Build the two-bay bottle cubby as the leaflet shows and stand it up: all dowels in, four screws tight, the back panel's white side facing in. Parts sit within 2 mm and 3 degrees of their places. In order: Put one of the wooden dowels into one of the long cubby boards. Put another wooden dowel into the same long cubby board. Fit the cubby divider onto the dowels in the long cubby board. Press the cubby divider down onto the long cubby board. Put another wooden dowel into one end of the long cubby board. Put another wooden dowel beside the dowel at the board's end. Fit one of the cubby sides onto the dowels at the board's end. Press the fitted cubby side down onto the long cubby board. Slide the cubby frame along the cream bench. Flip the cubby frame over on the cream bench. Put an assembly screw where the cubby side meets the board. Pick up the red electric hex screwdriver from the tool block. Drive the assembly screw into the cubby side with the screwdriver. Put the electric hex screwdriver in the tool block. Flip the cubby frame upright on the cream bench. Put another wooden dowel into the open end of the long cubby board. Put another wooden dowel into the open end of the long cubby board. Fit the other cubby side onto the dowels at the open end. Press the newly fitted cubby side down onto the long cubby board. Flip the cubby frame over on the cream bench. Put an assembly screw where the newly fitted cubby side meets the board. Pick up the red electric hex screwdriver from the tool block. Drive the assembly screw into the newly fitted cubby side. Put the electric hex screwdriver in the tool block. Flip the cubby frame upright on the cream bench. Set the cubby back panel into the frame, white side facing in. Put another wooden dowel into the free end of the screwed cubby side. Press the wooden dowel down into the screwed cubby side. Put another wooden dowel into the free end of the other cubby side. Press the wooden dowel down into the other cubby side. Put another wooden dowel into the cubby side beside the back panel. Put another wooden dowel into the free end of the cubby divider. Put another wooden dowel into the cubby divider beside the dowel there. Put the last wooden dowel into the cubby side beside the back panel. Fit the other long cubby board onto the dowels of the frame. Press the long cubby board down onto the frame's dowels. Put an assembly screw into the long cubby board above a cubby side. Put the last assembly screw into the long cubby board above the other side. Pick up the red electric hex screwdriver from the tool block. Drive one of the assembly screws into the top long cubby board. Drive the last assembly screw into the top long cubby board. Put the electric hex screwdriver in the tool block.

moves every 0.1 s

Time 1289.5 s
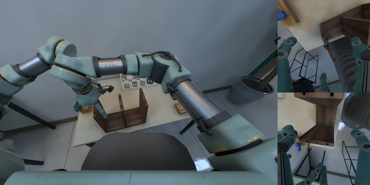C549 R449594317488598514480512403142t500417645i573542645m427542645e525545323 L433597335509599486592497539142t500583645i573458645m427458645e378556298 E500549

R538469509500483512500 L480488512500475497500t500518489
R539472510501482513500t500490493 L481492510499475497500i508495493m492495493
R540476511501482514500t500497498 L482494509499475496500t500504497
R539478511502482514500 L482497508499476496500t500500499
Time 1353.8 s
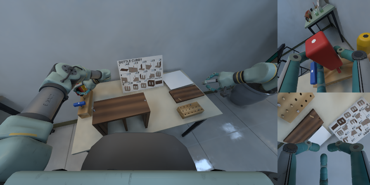C549 R607600359466576556451435558022t500481633i516509633m484509633e641567258 L390621369410537477476502597033t500536647i513484643m493485640e424558327 E500549

L499455498i485534481m502532489
L499459498
L499465498
L499477498
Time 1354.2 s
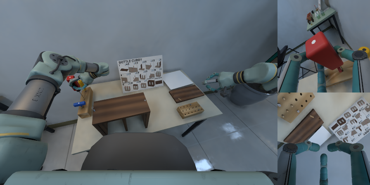C549 R607600359466576556451435558022t500481633i516509633m484509633e641567258 L390608369410537477476502597033t500537647i513485643m491486641e422547327 E500549

hold
L499494498
hold
hold
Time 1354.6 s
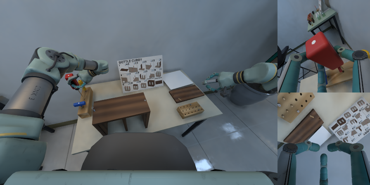C549 R607600359466576556451435558022t500481633i516509633m484509633e641567258 L390605369410537477476502597033t500537647i512485643m491486641e422544326 E500549

hold
hold
Lt500455475m502530489
L500498499
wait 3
